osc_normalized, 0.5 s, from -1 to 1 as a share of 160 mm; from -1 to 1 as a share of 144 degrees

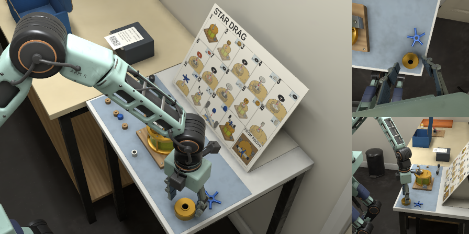R 489 -219 832, 0 0 -100, 33 -94 0, 73. Base. Camera 116 -679 1857, 38 52 -76, 81 -58 1

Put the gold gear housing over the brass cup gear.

[-0.002, 0.005, -0.102, 0.000, 0.000, 0.000, -0.06, 0.000, 0.000, 0.000]
